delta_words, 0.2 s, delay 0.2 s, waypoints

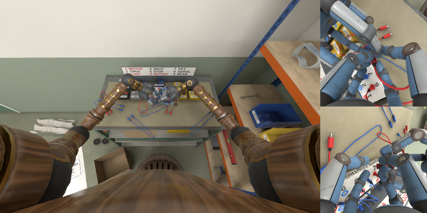R 7 771 506, -71 71 0, -50 -50 71, 35, tips 0 -27 179, 29 1 179, 1 28 179, -27 0 179. L -25 755 506, 61 79 5, 3 4 -100, 60, tips 0 40 179, 14 0 180, 0 -40 179, -14 0 181. Base. Head 0 60. Camera 918, 0 87 50, 100 0 0

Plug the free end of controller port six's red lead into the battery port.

R right 30 up 25 away 20 tipright 1 open 1t500500500i499499500m499500500r500500500 L right 0 tipaway 0 close 1t500500500i484501490m500500500r515499491 B500500500 E501500
